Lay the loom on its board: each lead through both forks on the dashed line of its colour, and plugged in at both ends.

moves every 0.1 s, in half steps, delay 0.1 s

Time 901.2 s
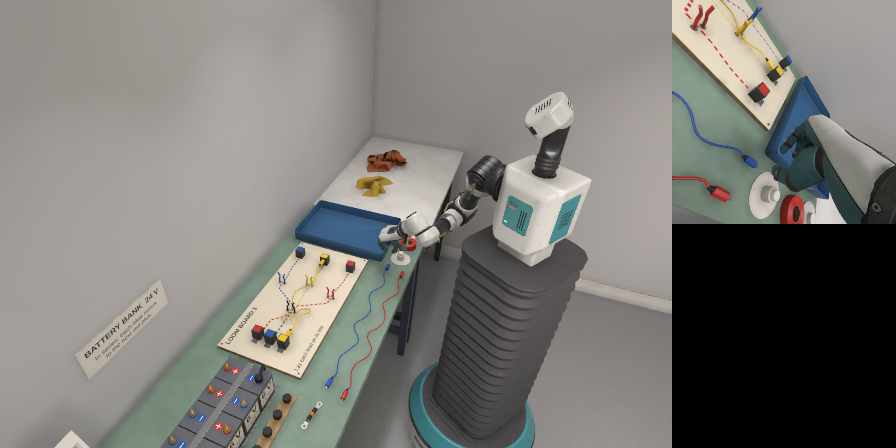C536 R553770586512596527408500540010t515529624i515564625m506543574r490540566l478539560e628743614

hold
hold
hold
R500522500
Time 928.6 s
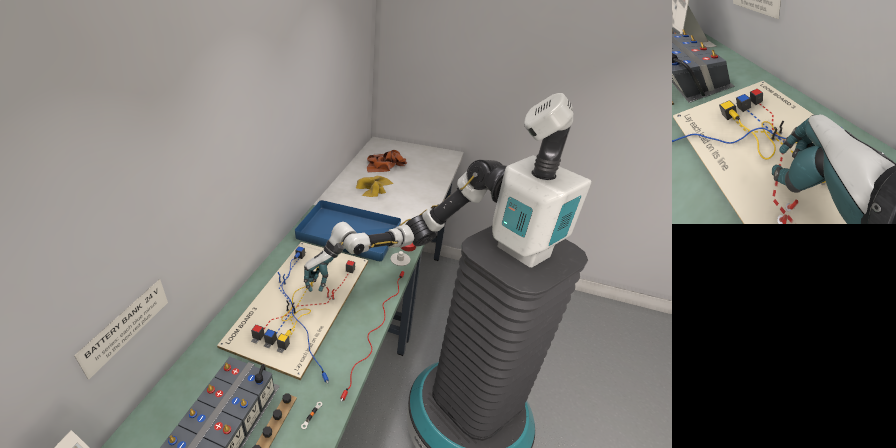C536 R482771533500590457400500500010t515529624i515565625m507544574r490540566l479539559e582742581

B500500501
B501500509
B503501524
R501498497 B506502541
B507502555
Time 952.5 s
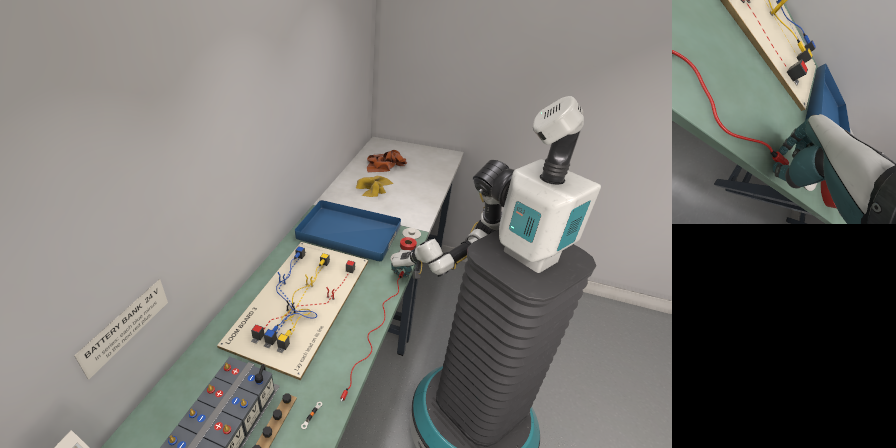C536 R566793576512596527409500541004t514534625i515561626m506544574r490540566l478539560e653748592

Rt501507498i501493498r500500499l500500499
Rt502513495i502487495m500500497r500500497l501500497
Rt502517493i503483493
Rt502516494m500500497r500500497l501501497
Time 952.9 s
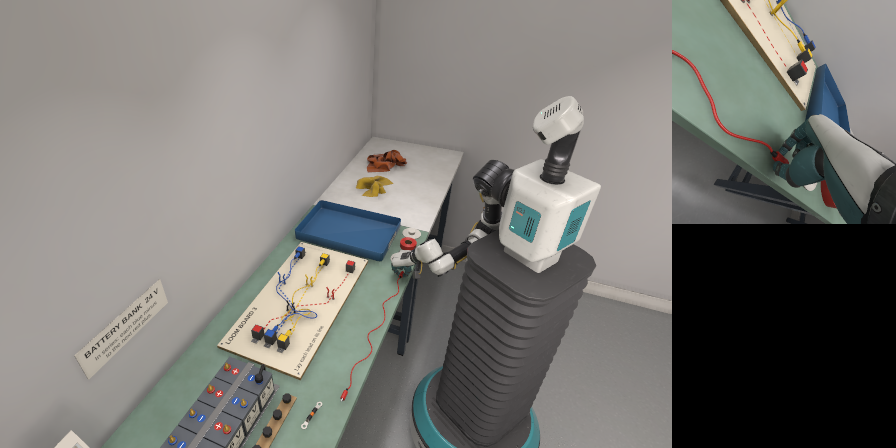C536 R566793576512596527409500541002t515535624i516559625m506544571r490540563l479539557e653748591

Rt502517494i503484494m500500497r500500497l501500497
Rm500500497r500500497l500500498
Rm500500497r500500497l500500498
hold
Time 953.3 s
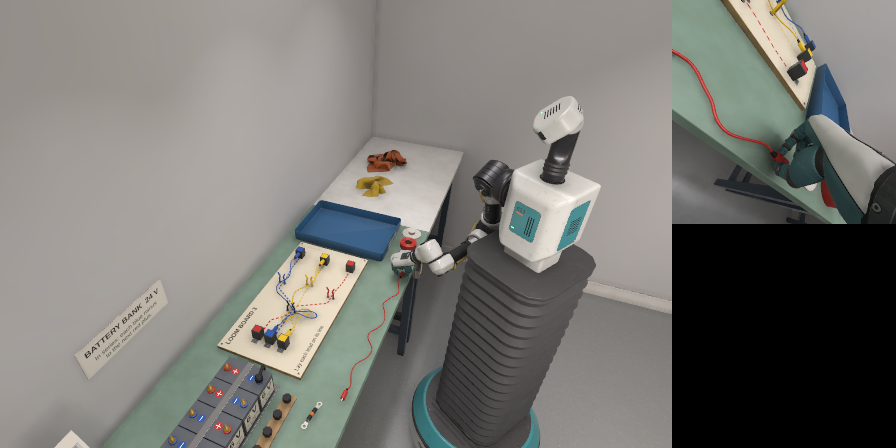C536 R566793576512596527409500541002t515535624i516559625m506544568r490540560l479540554e653748591

Rm500500497r500501497l500501498
R500490496
R500476496m500500497l500501498
R500462496t502515495i502487495m500500497r499501498
R499458498t502510498i501492498l500501499
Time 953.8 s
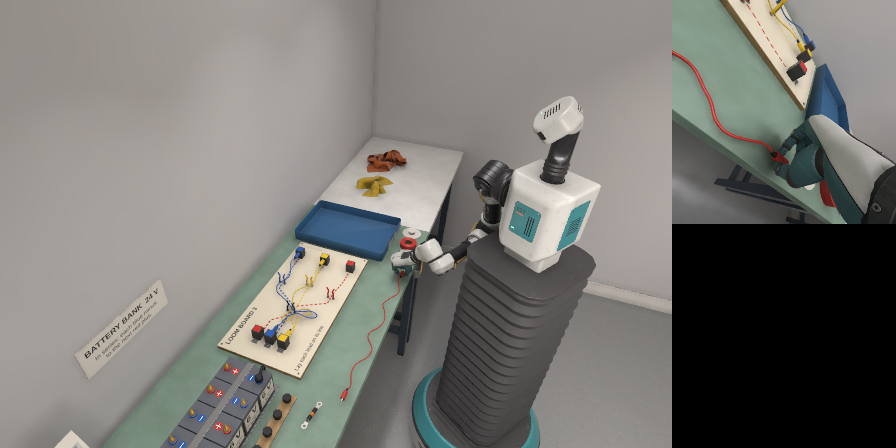C536 R567790576512596527409500541002t515535624i516559625m506544564r490541557l478541552e653748592

R499468498t501508498i500493498r500501499
R499482498r500501500
hold
hold
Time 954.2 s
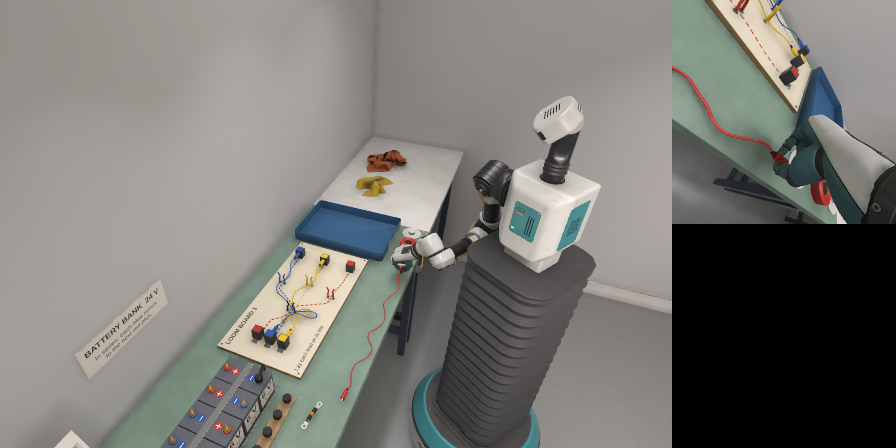C536 R567786576512596527409500541002t515535624i516560625m506544563r490542556l478542551e652748593

hold
hold
hold
R499498498
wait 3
R483480490498498501500
R466462482496498502500
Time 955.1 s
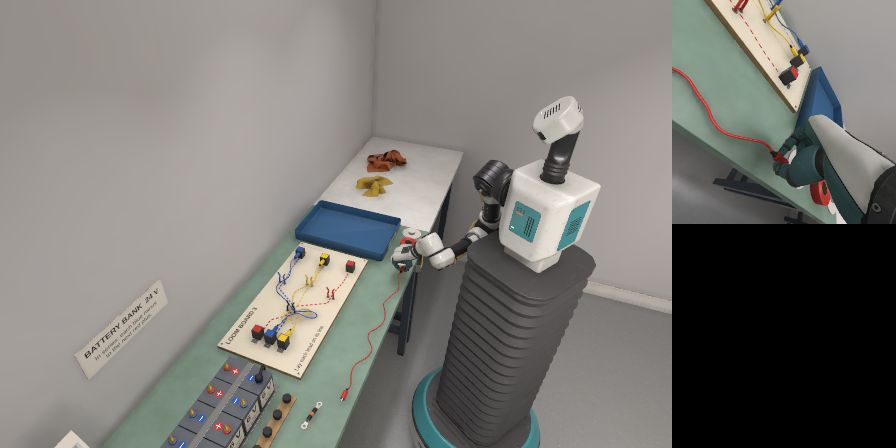C536 R566785576512596527409500541002t515535624i516560625m506544563r490542556l478542551e651748593

R441442471493500503500
R427432464491500504500
R417428456491500504500
R415432450491498504500
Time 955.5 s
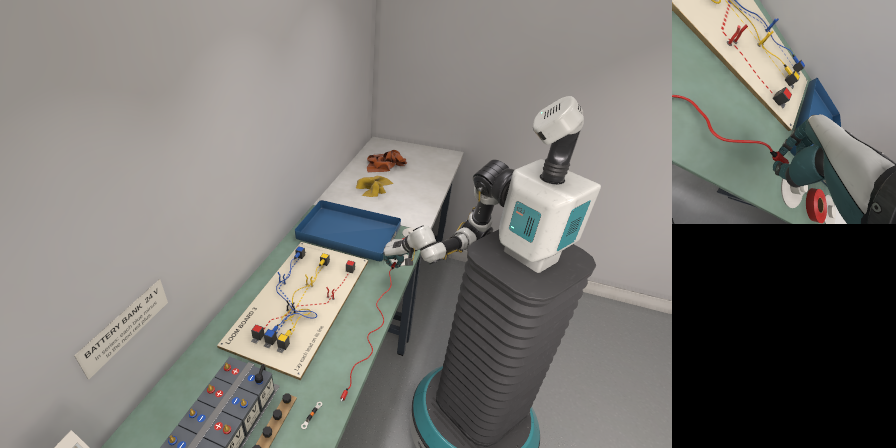C536 R553773570510597521408500540002t515535624i516560625m506544563r490542556l478542551e634752591

R411442445491498504500
R410454439491500504500
R408464434493500503500
R406474430493500505500
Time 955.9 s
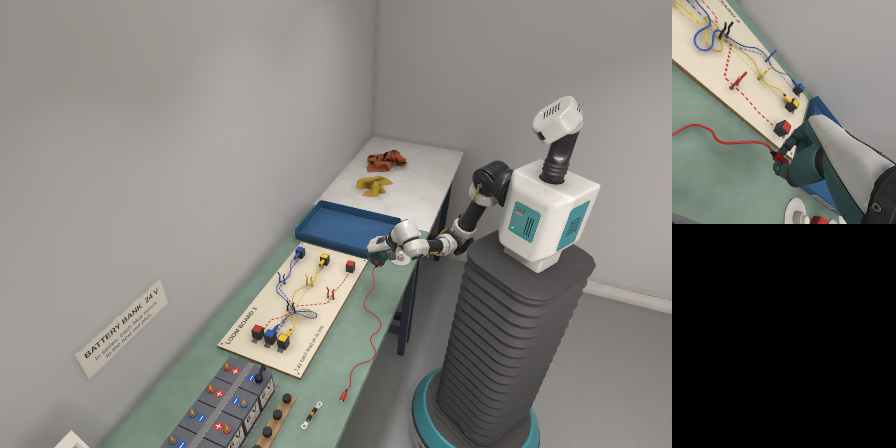C536 R533764557507599515408501540002t515535624i516560625m506544563r490542556l478542551e614754577

R408480429493500505500
R408484429493500505500i501491497
R408486429493500503500t501510497i502489497
R408488429493500503500t501512496i502488496m500501500
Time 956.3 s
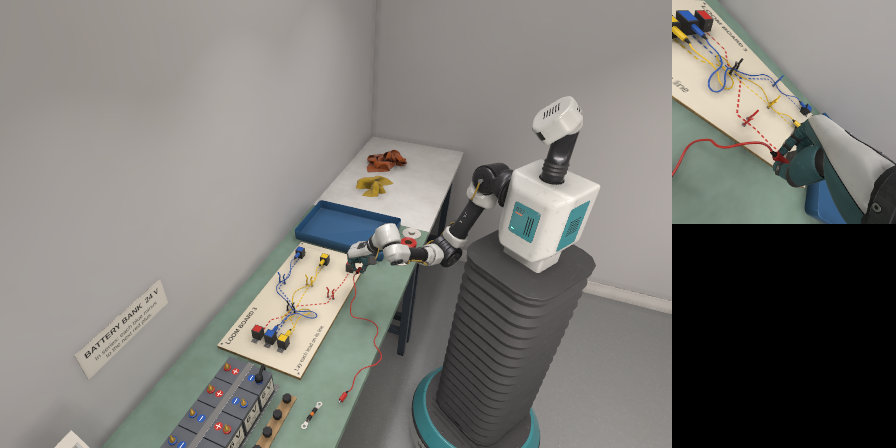C536 R517761545505599511408500540002t515535624i516560625m506544563r490542556l478542551e600752560

R408488429492500506500t501514495i502486495r500501499
R407488432493498510500t501516494i502485494
R406492434495498513500t502517494i503483494
R407496438498498516500
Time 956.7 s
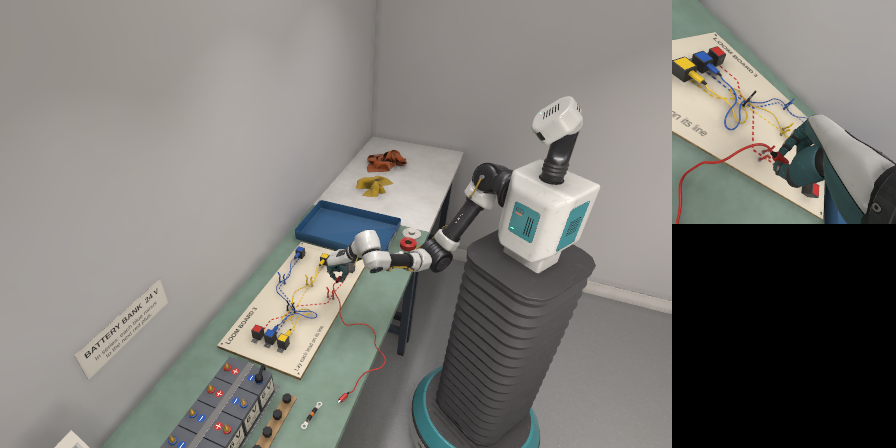C536 R498760531501600507408498539002t515536624i516559625m506545563r490543556l478542551e588744546

R407502442499500522500
R407506447501500528500
R407512453504498533500
R410514459504498535500
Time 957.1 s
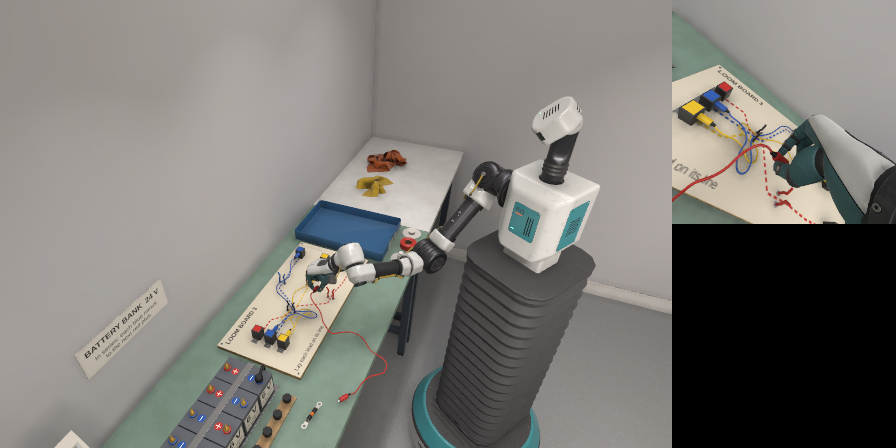C536 R478761521486599508409483539002t515536624i516559625m506545563r490543556l478542551e580736537

R411520467504498535500
R418526477503498531500
R438534503
R459540527496498506500
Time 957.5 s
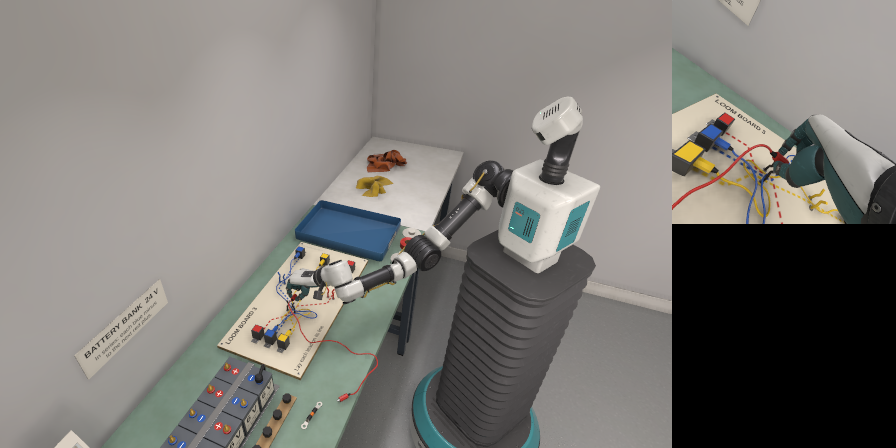C536 R461766516468594511413466537002t515535624i516559625m506545563r490543556l478542551e573728533

R478538540494500496500
R492530541495500493500
R500514524496500495500t502512496i502489496
Rt501507498i501493498
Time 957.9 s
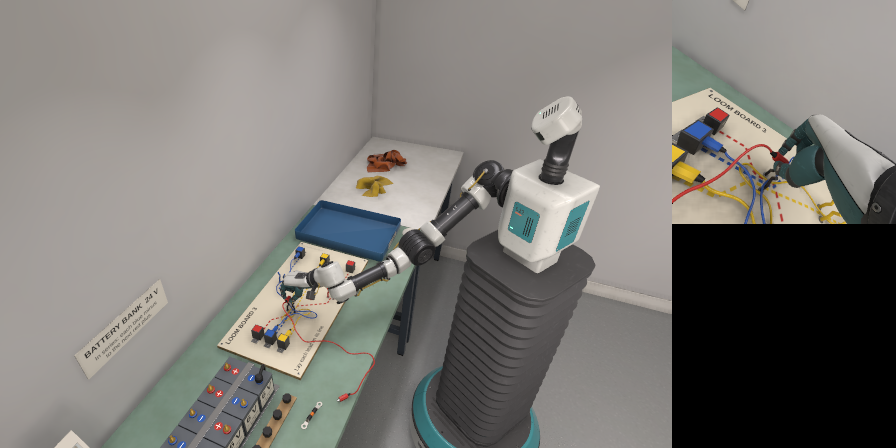C536 R458773523471595507412470538002t515535624i516560625m506545563r490543556l478542551e570726536

hold
hold
hold
hold
R506494504
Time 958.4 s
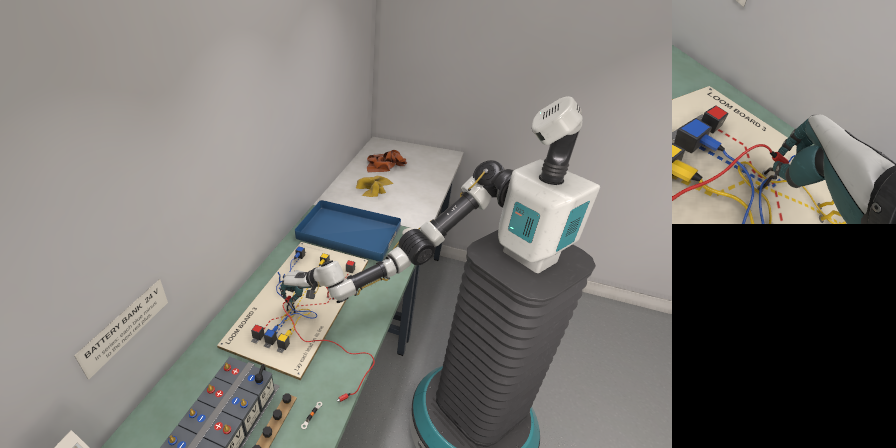C536 R458773523471595507412470538003t515535624i516560626m506545563r490543556l478542551e570726536

R508494503
hold
hold
hold
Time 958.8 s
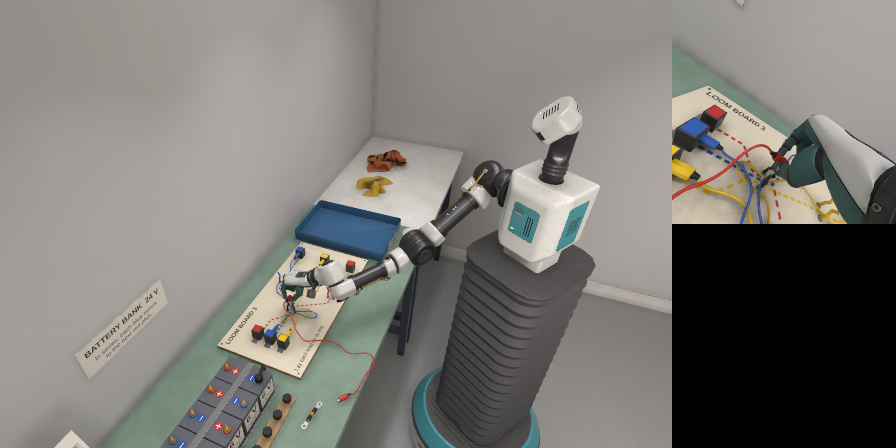C536 R459773524471595507412470538003t515535624i516560626m506545563r490543556l478542551e571727537

R506500515497500493500
R513504529493500484500
R516510541491500480500
R516516537492500482500
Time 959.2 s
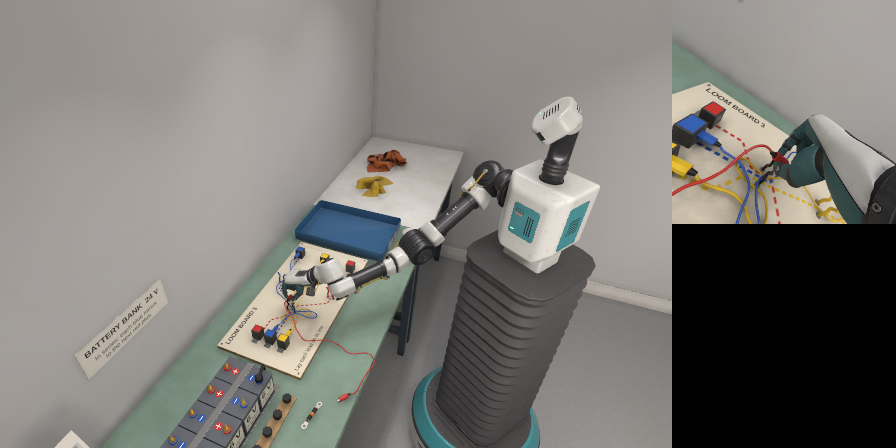C536 R461774528479598503410479539003t515535624i516560626m506545563r490543556l478542551e570728540

R514526527494500487500
R510532518
R510536513
R511534515
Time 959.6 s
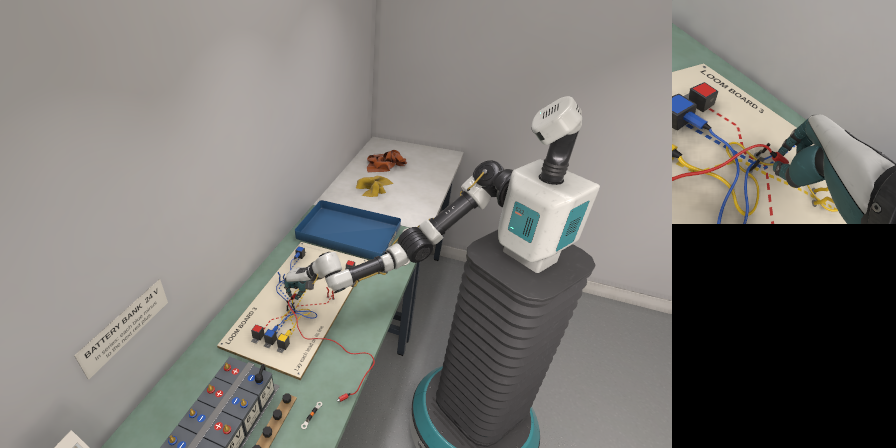C536 R462780532485599501409486539003t515535624i516560626m506545563r490543556l478542551e570729543

R515528524
R521516532499500498500
R531502537496500491500
R542486532494500485500
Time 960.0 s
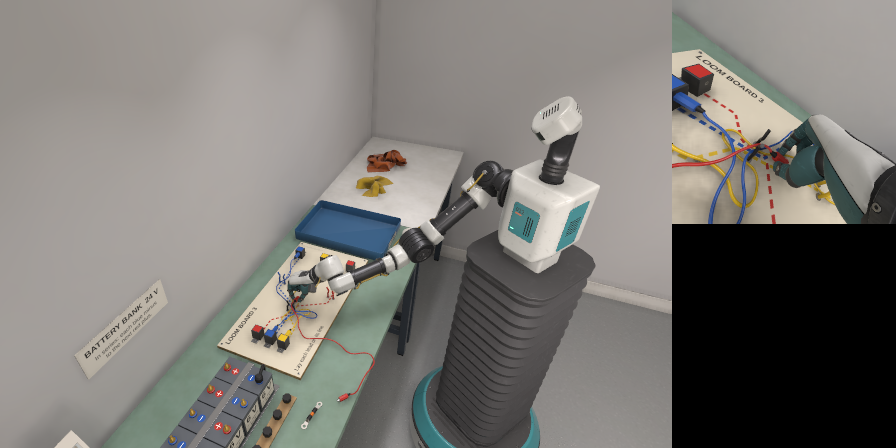C536 R465785537486599501409487539003t515535624i516560626m506545563r490543556l478542551e573733548

R558474514494500485500
R572464499497500488500
R580462489499500492500t501509497i501491497r500500501
R580462484498500495500t501510497i501489497
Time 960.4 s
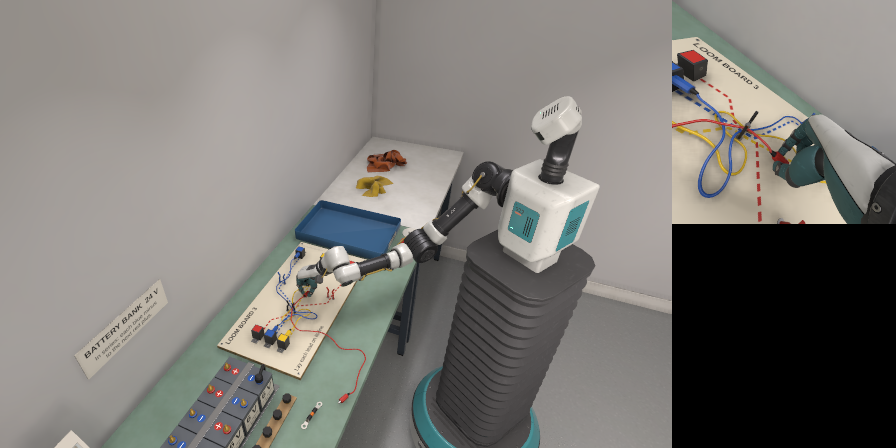C536 R476781539494600497408496540003t516535624i516560626m506545563r490543556l478542551e581741554

R578464490498500495500t501512496i502488496r499500500
R572466501498500495500t500514496i502486495
R561476519t501515495i503485494r500500499
R547488538t501517494i503483494
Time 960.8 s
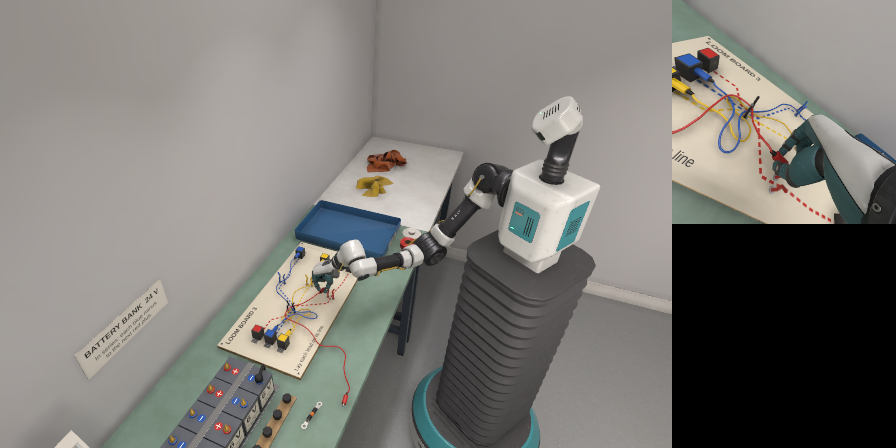C536 R491775538497600496408499540002t516535624i516559625m506545563r489543556l478542551e589747560

R535498550
R526504550t500512496i501489496
R519516538t500507498i501493498
R512528523
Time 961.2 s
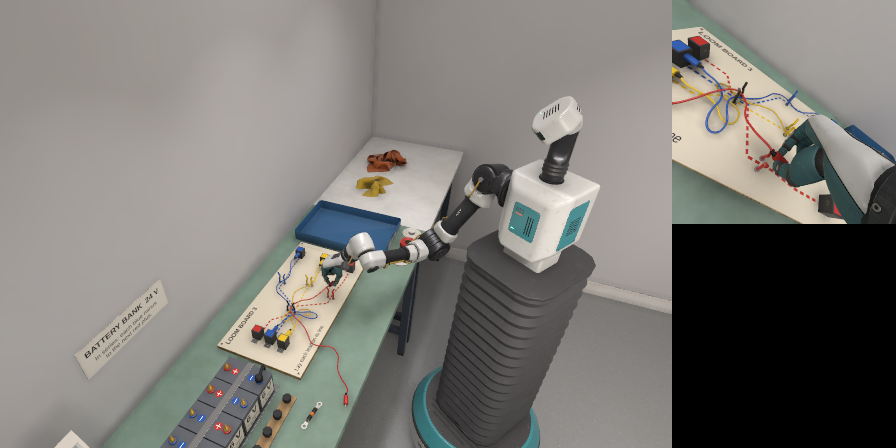C536 R497775547498600496408500540002t516536624i516560625m506545563r490543556l478542551e594748571

R508536514
R507538512
R511532519
R515526529502500499500
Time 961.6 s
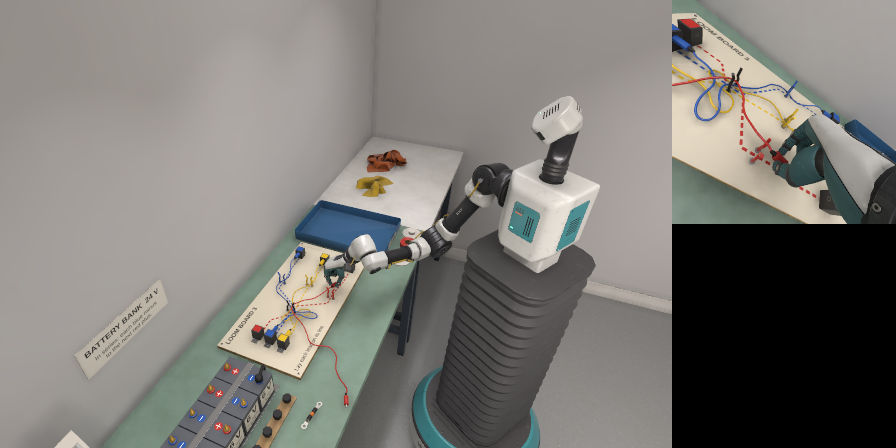C536 R499783550498600495408500540003t516535624i516560626m506545563r490543556l478542551e597749574

R521514539511500495500
R527502543518502492500
R530494544526504489500
R530494544527504488500
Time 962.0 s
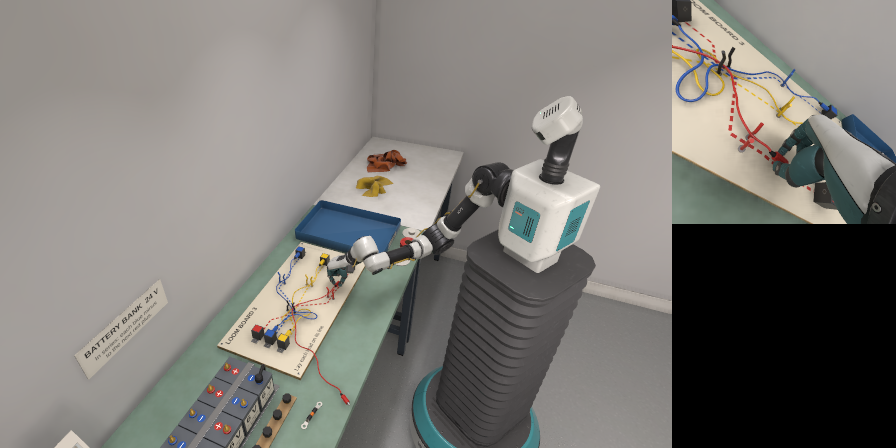C536 R503786558501600503409500540003t515535624i516560626m506545563r490543556l478542551e599749578

R529492542529504487500
R529492542527502486500
R524494535519502489500
R517496530511502495500
